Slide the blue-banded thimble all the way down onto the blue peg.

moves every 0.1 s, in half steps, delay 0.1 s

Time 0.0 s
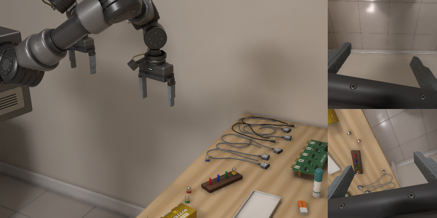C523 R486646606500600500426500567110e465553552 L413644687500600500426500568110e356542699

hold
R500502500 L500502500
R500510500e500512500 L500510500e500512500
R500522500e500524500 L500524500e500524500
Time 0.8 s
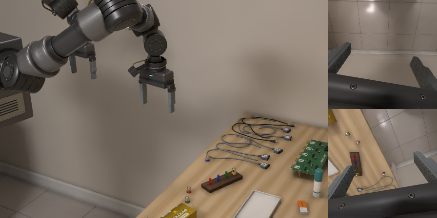C523 R486653606500600500426500567110e465559552 L413650687500600500426500568110e356548699

R500548500e502546500 L500548500e502546502
R498544500e500544500 L498544500e500544500
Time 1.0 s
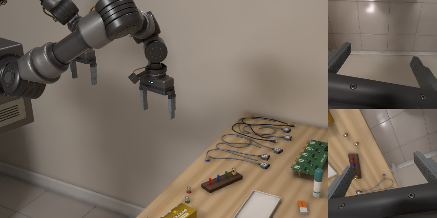C523 R486658606500600500426500567110e466564552 L413656687500600500426500568110e357553699

R498544500e500544500 L498544500e500544500
R498542500e500544500 L498542500e498542500
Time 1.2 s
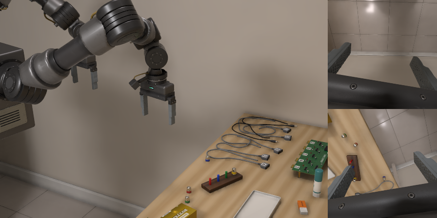C523 R486663606500600500426500567110e466568552 L413661687500600500426500568110e357558700

R500542500e500544500 L500544500e500544500
R500540500e498542500 L500542500e498542500
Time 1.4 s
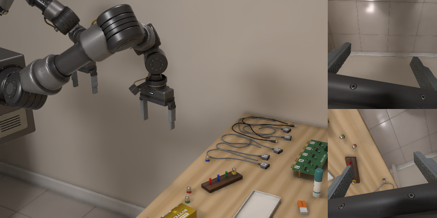C523 R486667606500600500426500567110e466573552 L413665687500600500426500568110e357562700

R500544500e500544500 L500544500e500544500
R500542500e500544500 L500540500e498542500
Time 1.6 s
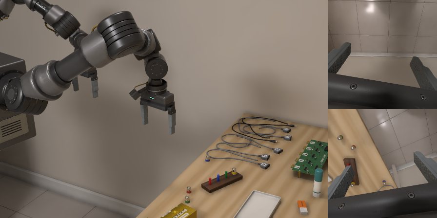C523 R486670606500600500426500567110e466577552 L413668687500600500426500568110e357567700

R500544500e500544500 L500542500e500544500
R500544500e500544500 L500544500e500544500
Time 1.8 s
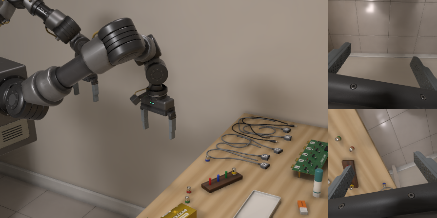C523 R486676606500600500426500567110e466581552 L413674687500600500426500568110e357571699

R500542500e500544500 L500544500e500544500
R498544500e500546500 L498546500e500544500
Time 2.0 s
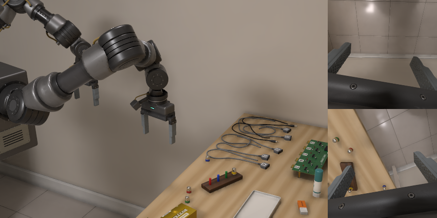C523 R486680606500600500426500567110e466586552 L413678687500600500426500568110e357575699

R498544500e500544500 L498544500e498544500
R500544500e500544500 L500542500e500544500
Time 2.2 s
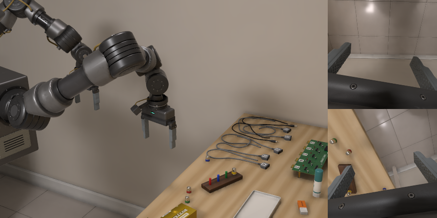C523 R486685606500600500426500567110e466590552 L413683687500600500426500568110e357580699

R500542500e500544500 L500542500e500544500
R500540500e498542500 L500540500e498542500
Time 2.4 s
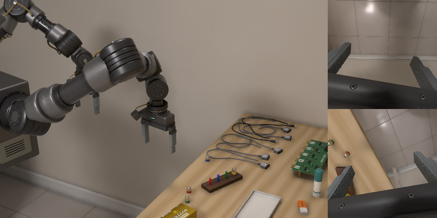C523 R486689606500600500426500567110e466595552 L413687687500600500426500568110e357584699

R500532500e496538500 L500532500e494538498
R500520500e496528500 L500520500e494526498
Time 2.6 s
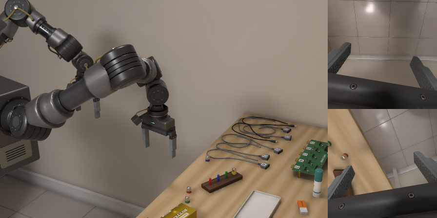C523 R486693606500600500426500567110e466599552 L413691687500600500426500568110e357588699

R498508500 L498510500
hold
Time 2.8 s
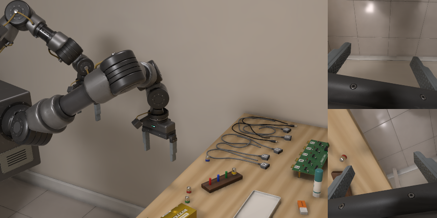C523 R486695606500600500426500567110e465602552 L413693687500600500426500568110e356591699

hold
hold
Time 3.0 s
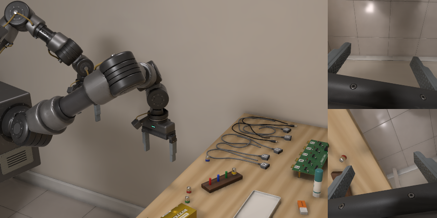C523 R486696606500600500426500567110e465603552 L413694687500600500426500568110e356592699

hold
L500500500
R506502504500500500482
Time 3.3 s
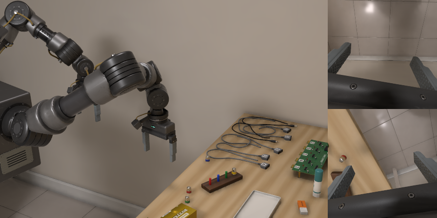C523 R486696606500600500426500567110e465603552 L413694687500600500426500568110e356592699

R516502513
R531506525502500498464
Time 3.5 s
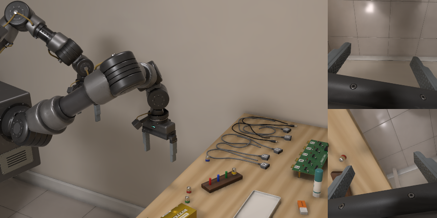C523 R487696606500600500426500567110e465603552 L413694687500600500426500568110e356592699

R549508538
R564512548504500496463
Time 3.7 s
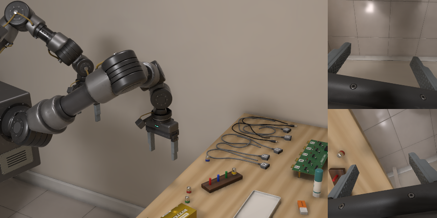C523 R490697609500600501426500567086e466603555 L413694687500600500426500568110e356592699

R578514559504500496500
R584516563504500494474
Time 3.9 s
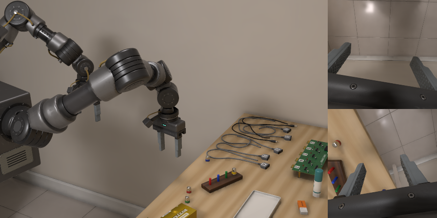C523 R497698614501600502426500567057e468603560 L413694687500600500426500568110e356592699

R586518563504500494500
R586518565506500494500
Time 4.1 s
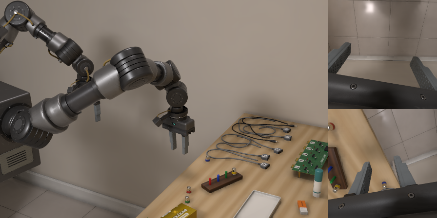C523 R506700620503600503426500567038e470605568 L413694687500600500426500568110e356592699

R586520563
R582520561504500496500
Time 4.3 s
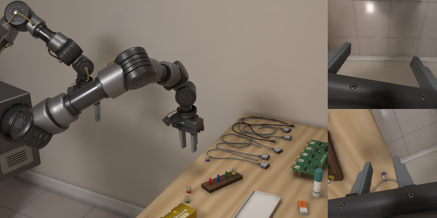C523 R512701625504600504426500567038e472607576 L413694687500600500426500568110e356592699

R574520554504500496500
R559518544
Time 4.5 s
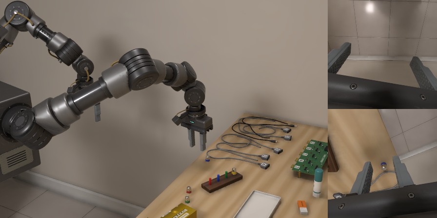C523 R520703631504600505426500567038e474611585 L413694687500600500426500568110e356592699

R539518529
R522514515
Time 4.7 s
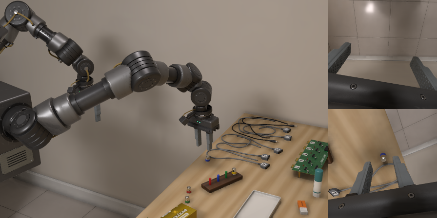C523 R528705636505600506426499567038e475615592 L413694687500600500426500568110e356592699

hold
R504500502
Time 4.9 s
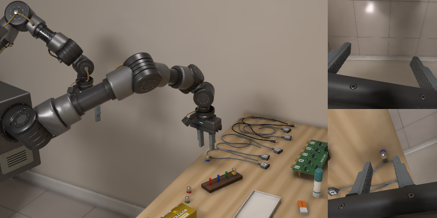C523 R529707638505600506426500567038e475617595 L413694687500600500426500568110e356592699

hold
hold
R498512502
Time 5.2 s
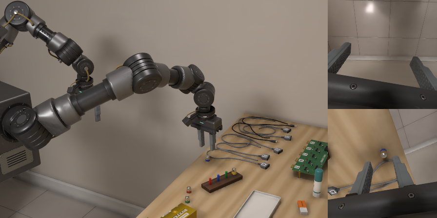C523 R530707638505600507426500567038e475618595 L413694687500600500426500568110e356592699

R500524504
R500544504
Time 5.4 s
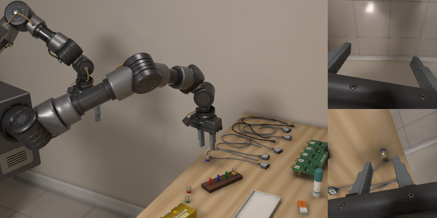C523 R530707638506600507426500567038e476618595 L413694687500600500426500568110e356592699

R502552506
R502550504
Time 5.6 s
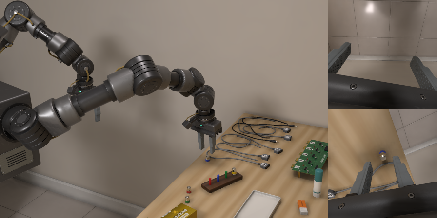C523 R530711638506600507426500567038e476620596 L413694687500600500426500568110e356592699

R502536504500500498500
R502518502
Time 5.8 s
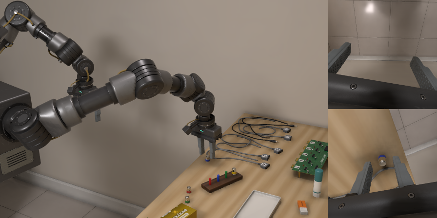C523 R530717639505600506426500567038e477624597 L413694687500600500426500568110e356592699

hold
R500498500500500500500
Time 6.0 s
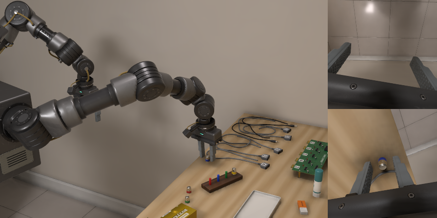C523 R530719639506600506426500567038e478625597 L413694687500600500426500568110e356592699

hold
hold
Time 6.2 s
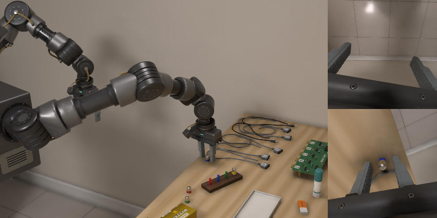C523 R530719639506600506426500567038e478625597 L413694687500600500426500568110e356592699

R498500500500500500469
hold
hold
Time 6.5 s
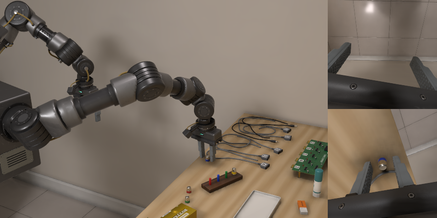C523 R530719639506600506426500567038e478625597 L413694687500600500426500568110e356592699

hold
hold
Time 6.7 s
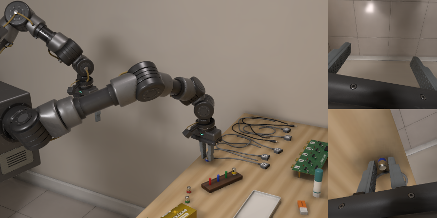C523 R530719639506600506426500567022e478625597 L413694687500600500426500568110e356592699

hold
R500492500
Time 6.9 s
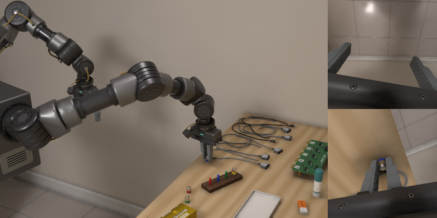C523 R530719639506600506426500567014e478625597 L413694687500600500426500568110e356592699

R500478500
R500456500
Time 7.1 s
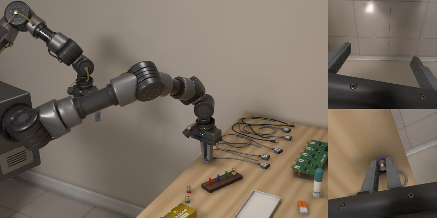C523 R530718639506600506426500567014e478625597 L413694687500600500426500568110e356592699

R500432500
R503420482
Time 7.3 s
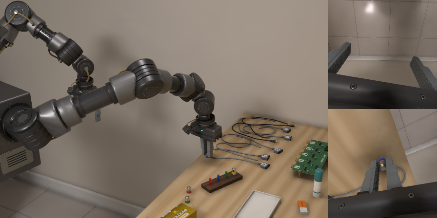C523 R530713639506600507426500567014e477623597 L413694687500600500426500568110e356592699

R506424452
R509444420
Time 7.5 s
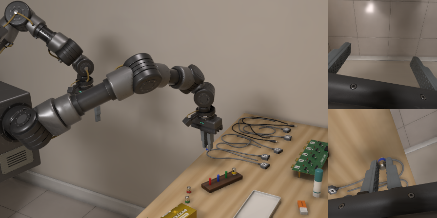C523 R530707638506600507426500567014e475618596 L413694687500600500426500568110e356592699

R513472398
R516492388
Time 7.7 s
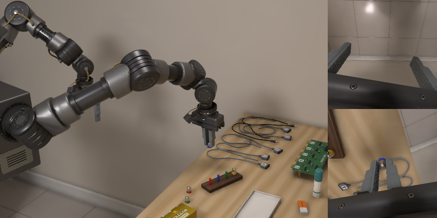C523 R531700629506600507426500567014e475614590 L413694687500600500426500568110e356592699

R516500386
R511502394
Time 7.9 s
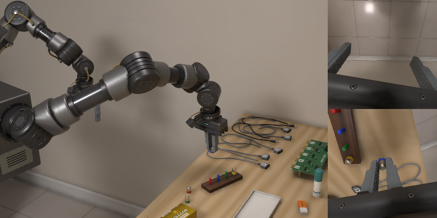C523 R533700617506600507426500567014e475612582 L413694687500600500426500568110e356592699

R511502400
R509506420
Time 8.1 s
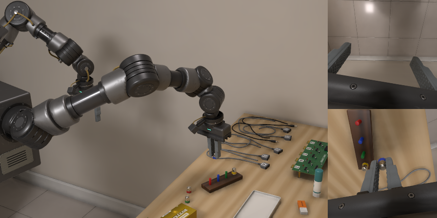C523 R534700607506600507426500567014e475612574 L413694687500600500426500568110e356592699

R508514448
R503516474
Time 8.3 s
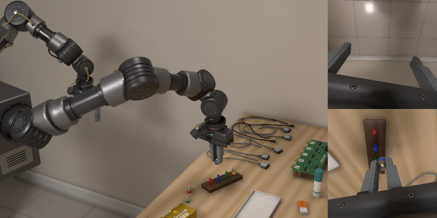C523 R535701599506600507426500567014e474612568 L413694687500600500426500568110e356592699

hold
hold
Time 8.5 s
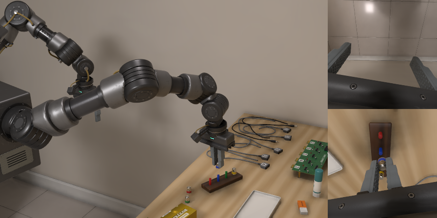C523 R535702597506600506426500567014e475613566 L413694687500600500426500568110e356592699

R500498500
hold
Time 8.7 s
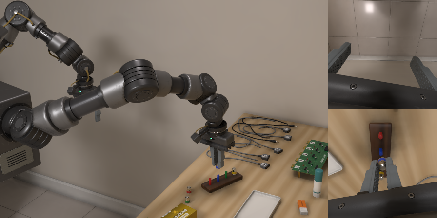C523 R535702597506600506426500567014e475613566 L413694687500600500426500568110e356592699

hold
R500508500
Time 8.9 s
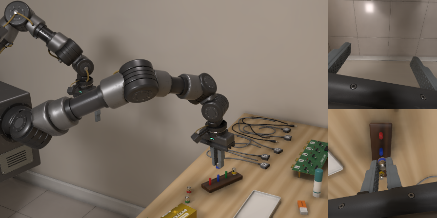C523 R535702597506600506426500567014e475613566 L413694687500600500426500568110e356592699

R500516498
R500528496
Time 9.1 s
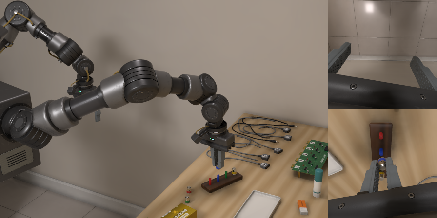C523 R536703597506600506426500567014e475614566 L413694687500600500426500568110e356592699

R502534496
R500538498
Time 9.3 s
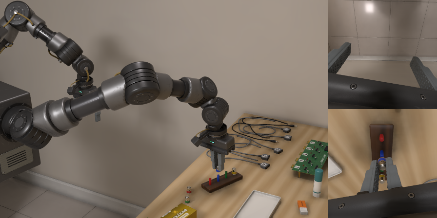C523 R536706596506600506426500567014e475615566 L413694687500600500426500568110e356592699

R500536500
R500528500
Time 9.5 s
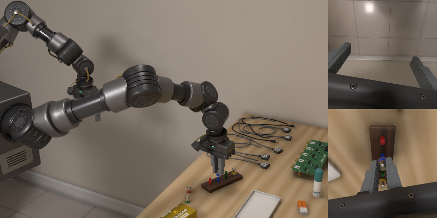C523 R536710596506600506426500567014e476617566 L413694687500600500426500568110e356592699

R500520500
R500514502
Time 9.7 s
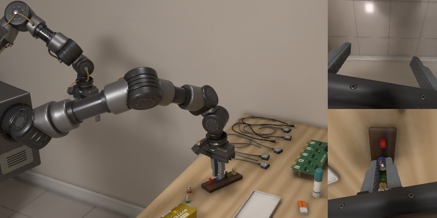C523 R536713596506600506426500567014e477619566 L413694687500600500426500568110e356592699

R498510502
R498506500
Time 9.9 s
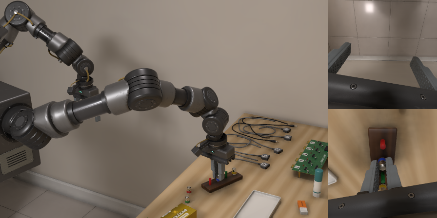C523 R536714596506600506426500567014e477620566 L413694687500600500426500568110e356592699

hold
hold
R500500500
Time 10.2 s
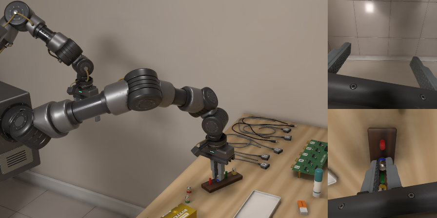C523 R536714596506600507426500567014e477620565 L413694687500600500426500568110e356592699

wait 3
R500500500500500500514
hold
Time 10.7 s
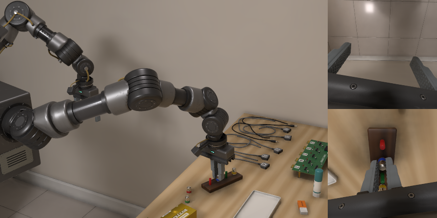C523 R536714596506600506426500567014e477620566 L413694687500600500426500568110e356592699

hold
hold
